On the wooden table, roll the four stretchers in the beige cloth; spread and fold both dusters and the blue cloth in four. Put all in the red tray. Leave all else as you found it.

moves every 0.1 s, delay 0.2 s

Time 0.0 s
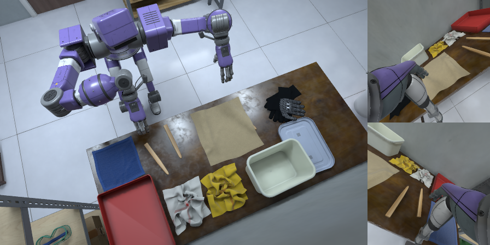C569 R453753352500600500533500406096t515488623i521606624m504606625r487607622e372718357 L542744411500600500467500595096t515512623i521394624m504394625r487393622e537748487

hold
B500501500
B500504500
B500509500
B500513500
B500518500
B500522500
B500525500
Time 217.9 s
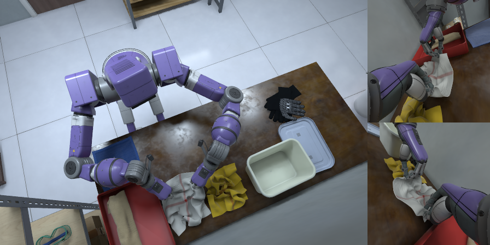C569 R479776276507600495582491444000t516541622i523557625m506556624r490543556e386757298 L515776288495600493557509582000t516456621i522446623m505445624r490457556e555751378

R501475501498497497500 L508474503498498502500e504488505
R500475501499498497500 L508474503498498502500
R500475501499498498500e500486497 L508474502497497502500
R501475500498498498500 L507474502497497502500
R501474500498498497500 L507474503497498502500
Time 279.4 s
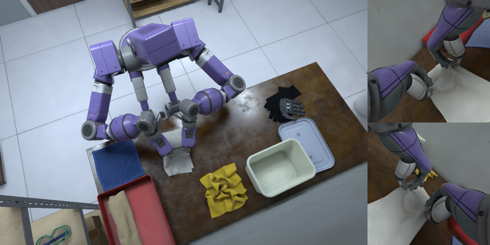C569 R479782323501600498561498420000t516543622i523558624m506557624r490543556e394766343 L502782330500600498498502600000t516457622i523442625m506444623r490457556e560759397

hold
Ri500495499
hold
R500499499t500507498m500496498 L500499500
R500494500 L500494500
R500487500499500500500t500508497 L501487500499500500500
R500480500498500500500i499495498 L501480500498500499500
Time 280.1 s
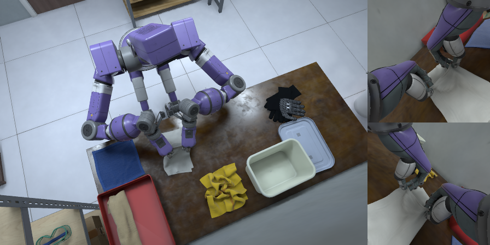C569 R479782323501600498560498420000t516542622i524557625m506557624r490543556e395766343 L502782331500600498498502600000t516457622i523442624m506445624r490457556e560759397

R500476500498500500500 L500476500498500499500e501485495
R500474500498500499500 L499475500
R500475500m499495498 L500475499498500500500
R500475499499500499500 L500475499498500500500
R501475499498500500500e505483494 L501475499498500499500
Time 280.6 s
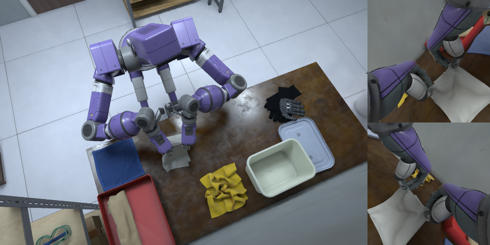C569 R479771323503600495560494421000t516542622i524557625m506557624r490543556e397760340 L502771330501600495498505600000t516457622i523442624m506445624r490457556e560753394

R501474498497500499500m500495498 L500473498497500499500
R501473496496500499500 L500473496496500499500
R501471491496500499500 L501472492496500498500
R501471487495500499500 L502471487496500498500
R502475484495500498500 L502474484496500498500
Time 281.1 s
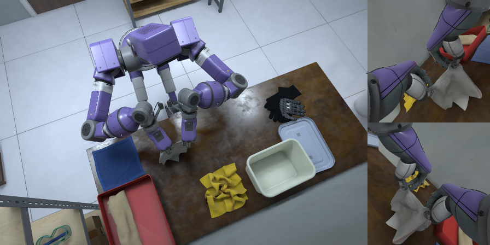C569 R480757321504599490560490421000t516542622i524557625m506557625r490543556e400752338 L502757329502599489498511599000t516457622i523442624m506445624r490457556e559746391

R503479481495500498500 L503479482495500498500
R503484479496500498500 L504484480495500498500
R504489477496500498500 L504489478495500499500
R505492473495500498500 L505492474495500499500
R507494469495500499500 L506494470495500499500e495495495
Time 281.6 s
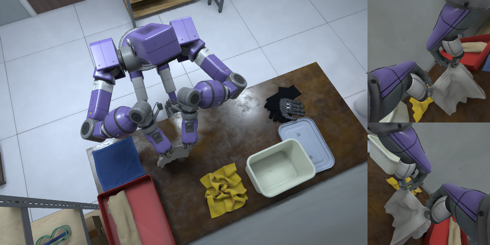C569 R481746312507598483560482422000t516542622i524557625m506557625r490543556e402747337 L504746319506598482499518598000t516457622i523442624m506444624r490457556e555740387

R508495466495500499500 L507495467495500498500
R508496466496500498500 L508496467496500498500
R506497471496500498500 L507498472497500499500
R504499478 L505499479497500500500
R502500489 L503500489
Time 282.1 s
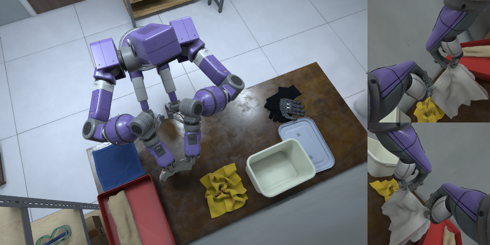C569 R485743295509597476559475424000t516542622i524557625m506557625r490543556e405746336 L507743303508597475499525597000t516457622i523442624m506444624r490457556e551738384

hold
R500500500
hold
hold
hold
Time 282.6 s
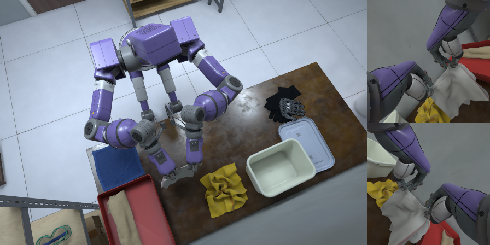C569 R486743291510596474559473424000t516542622i524557625m506557625r490543556e406745336 L508743299508596473499527596000t516457622i523442624m506444624r490457556e551739383

hold
hold
hold
hold
hold
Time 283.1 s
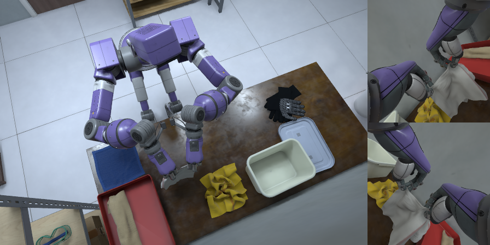C569 R486743291510596474559473424000t516542622i524557625m506557625r490543556e406745336 L508743299508596473499527596000t516457622i523442624m506444624r490457556e551739383

hold
hold
hold
hold
hold
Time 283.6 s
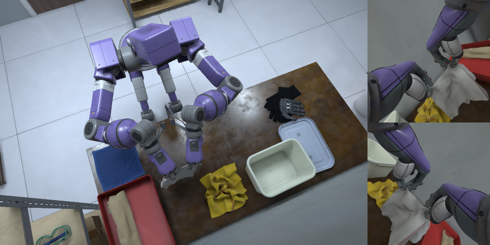C569 R486743291510596474559473424000t516542622i524557625m506557625r490543556e406745336 L508743299508596473499527596000t516457622i523442624m506444624r490457556e551739383

hold
hold
hold
hold
hold
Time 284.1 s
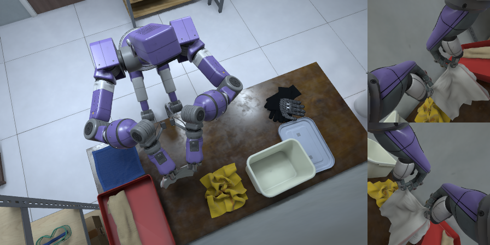C569 R486743291510596474559473424000t516542622i524557625m506557625r490543556e406745336 L508743299508596473499527596000t516457622i523442624m506444624r490457556e551739383

hold
hold
hold
R500499500499500500500 L500499501
R499493503498500499500 L499493503499500499500
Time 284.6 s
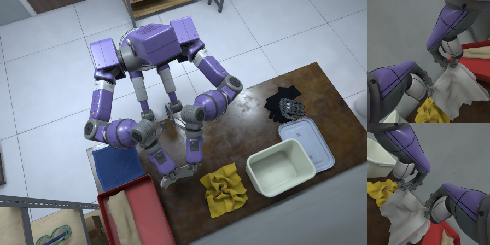C569 R486743291510596474559473424000t516542622i524557625m506557625r490543556e406745336 L508743299508596473499527596000t516457622i523442624m506444624r490457556e551739383

R498485507497500499500e497491499 L497485506497500498500
R496478510496501499500 L496478510496500498500
R495474512495501498500 L496474512495500498500
R496474512495500498500 L496474512494500498500
R496477511495500498500 L496477512495500498500e504488504
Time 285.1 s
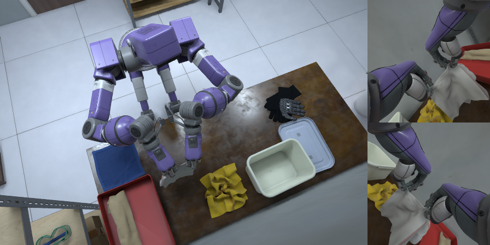C569 R485735294512594468558467425000t516542622i524557625m506557625r490543556e405742336 L507735303511594468500532595000t516457622i523442624m506444624r490457556e551735384

R496480511495500498500t500504499i499497499m500497498r500499502 L496480511496500499500
R496483510496500498500t499496501i500501500m500501500r500499505 L497482510496500499500
R497485509496500499500t499489502i500506501m500506501r500498509 L497485509496500499500
R498485509496500499500t499490502i500504501m500505501r500498508 L497485509496500498500
R498487508496500499500t499488502i500508501m500509501r500499505 L497487508497500498500
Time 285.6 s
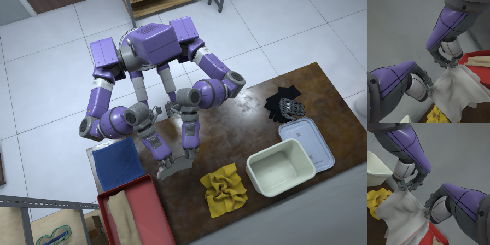C569 R483725299515591461557460428002t516540623i523558625m506557624r490542559e403738336 L505725307513591460501540592000t516457622i523442624m506445624r490457556e552731385

R497489508497500499500t500496500i500502500m500502500 L497489508497500499500
R498493506497500499500t500493500i500506500m500506500 L498493506497500499500
R499496504i500505500 L499496503
Rm500504500 L499498501499500500500
hold
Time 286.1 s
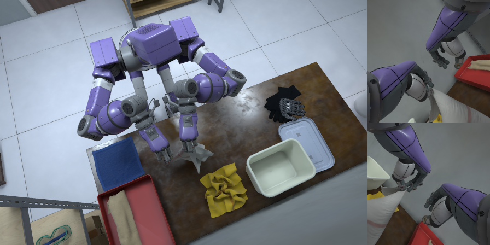C569 R482719303516588455556454431026t515526624i523568626m506567625r490540566e403736336 L504719311515588455502545589000t516457622i523443624m506445624r490457556e553729385

L500500500
hold
hold
R490497502500498501500 L498497505500502499500
R479494504500496502500t500498500i500501500m500502500 L496492510500504497500
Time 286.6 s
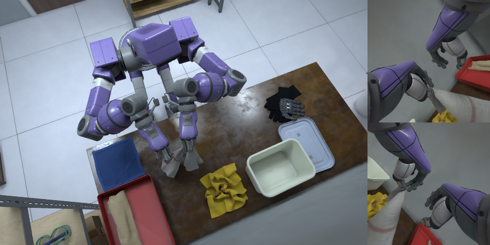C569 R482719303516588455556454431029t515525624i524569626m506569625r490540566e403736336 L504719311515588455502546589000t516457622i523443624m506445624r490457556e553729385

R469493506500495503500t500495500i500504500m500505500 L494488515499505496500
R464495508501494504500t500498500i500501500m500502500 L493488517499506496500
R464499508502492503500t500496500i500504500m500504500 L494493515500507496500
R467503507503490501500t500498500i500502500m500502500e466508510 L494497512501508495500
R470509507504490499500t500496500i500504500m500503500e464511513 L495499510502508495500
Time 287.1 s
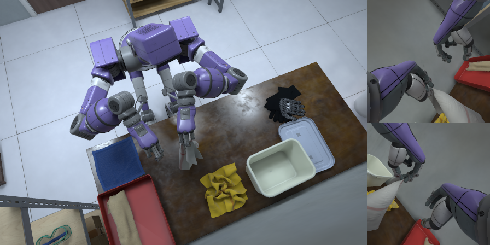C569 R469717306516589457564457436035t515522624i524572626m506572625r490540566e390737338 L501715317516587452511546588000t516457622i523443624m506445624r490457556e554726387

R471515507505490499500t500498500i500501500m500501500e465516515 L495500509502508495500
R473522507505489499500t501497500i500503500m500502500 L496500508502509496500
R475529506505489498500i500502500 L497500507502509496500
R477536505505490498500t500498500i500502500m500503500 L497499506502508496500
R478541505506490498500t500498500i500501500 L497500506502508495500e502496503
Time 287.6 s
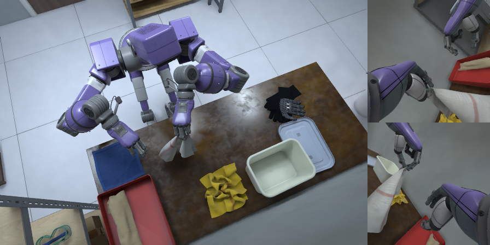C569 R454724310524591467574461446043t515518624i524576626m506576626r490540566e372746347 L499714322516586452529542586000t516457622i523443624m506445624r490457556e556726389

R481547505505489498500t500498500i500502500m500502500 L497500504502508495500e503497504
R484551505505490498500t500498500 L498500503501508496500
R489543504504492499500m500501500 L498500501501507497500
R493534502503494500500 L500502501501505498500
R497518500502497500500 L500500500501502499500
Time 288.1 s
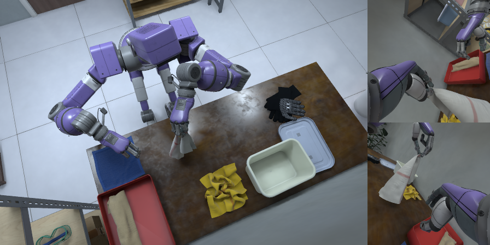C569 R444747313533592480582462457049t515515624i524579626m506579626r490540566e356757363 L497714325516586452544537582000t516457622i523443624m506445624r490457556e557725390

hold
hold
hold
hold
hold
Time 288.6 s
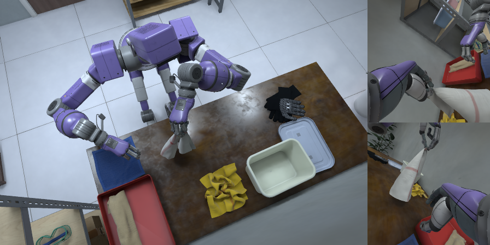C569 R443754313534593484583462460049t515515624i524579626m506579626r490540566e354758365 L497714325516587453547535581000t516457622i523443624m506445624r490457556e557725390

hold
hold
hold
hold
hold
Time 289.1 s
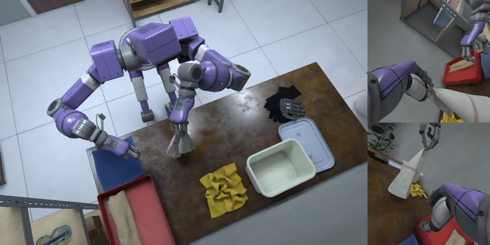C569 R443754313534593484583463459049t515515624i524579626m506579626r490540566e354758365 L497714325516587453547535581000t516457622i523443624m506445624r490457556e557725390

hold
hold
hold
hold
hold
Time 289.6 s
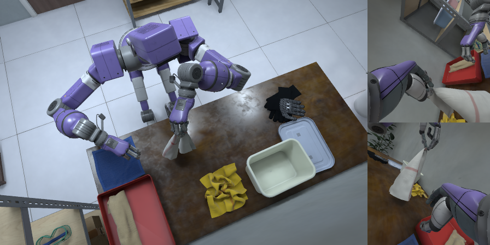C569 R443754313534593484583463459049t515515624i524579626m506579626r490540566e354758365 L497714325516587453547535581000t516457622i523443624m506445624r490457556e557725390

hold
hold
hold
hold
hold
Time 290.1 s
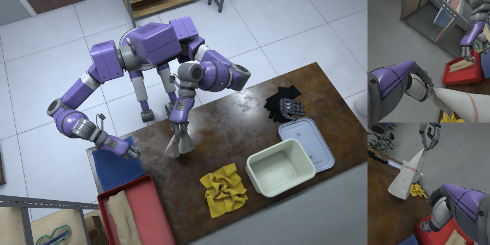C569 R443754313534593484583463459049t515515624i524579626m506579626r490540566e354758365 L497714325516587453547535581000t516457622i523443624m506445624r490457556e557725390

hold
hold
hold
hold
hold
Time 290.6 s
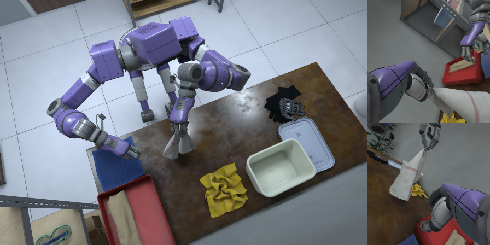C569 R443754313534593484583463459049t515515624i524579626m506579626r490540566e354758365 L497714325516587453547535581000t516457622i523443624m506445624r490457556e557725390

hold
hold
hold
hold
hold
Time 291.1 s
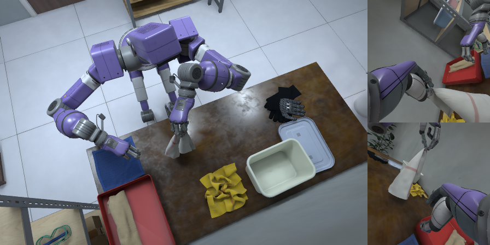C569 R443754313534593484583463459049t515515624i524579626m506579626r490540566e354758365 L497714325516587453547535581000t516457622i523443624m506445624r490457556e557725390

hold
hold
hold
hold
hold
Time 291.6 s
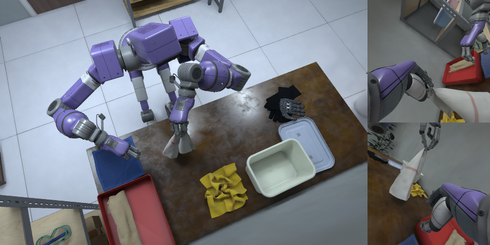C569 R443754313534593484583463459049t515515624i524579626m506579626r490540566e354758365 L497714325516587453547535581000t516457622i523443624m506445624r490457556e557725390

hold
hold
hold
hold
hold
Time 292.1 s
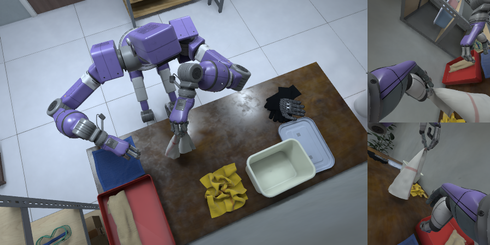C569 R443754313534593484583463459049t515515624i524579626m506579626r490540566e354758365 L497714325516587453547535581000t516457622i523443624m506445624r490457556e557725390

hold
hold
hold
hold
hold
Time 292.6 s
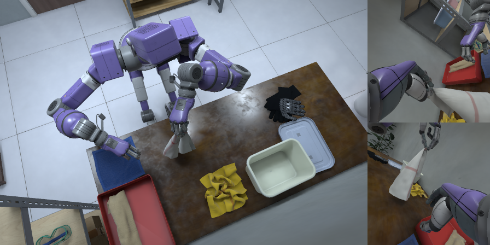C569 R443754313534593484583463459049t515515624i524579626m506579626r490540566e354758365 L497714325516587453547535581000t516457622i523443624m506445624r490457556e557725390

hold
hold
hold
hold
hold
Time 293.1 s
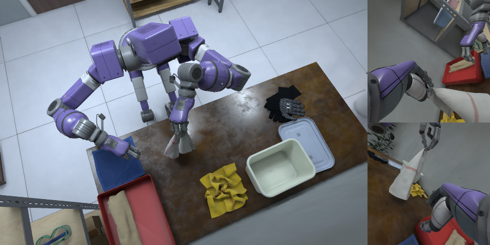C569 R443754313534593484583463459049t515515624i524579626m506579626r490540566e354758365 L497714325516587453547535581000t516457622i523443624m506445624r490457556e557725390

hold
hold
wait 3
R500500502498499501500i500501500 L501500496500502499500
R500501504495498502500t500499500m500501500 L501499493500505497500
R500501506493498503500 L501500489501507496500
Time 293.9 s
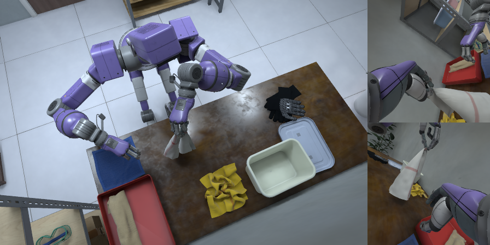C569 R443754313534593484583463460049t515515624i524579626m506579626r490540566e354758365 L497714325516587453547535581000t516457622i523443624m506445624r490457556e557725390

R500501507492497503500t500498500i500501500m500502500 L501500487502508496500
R500501507491497504500 L501500486502509495500
R501502506491497504500i500502500 L501499486501509495500
R502502506490497504500t500499500 L501499486501510495500
R503503506491497504500t500499500m500501500 L501500487502510495500
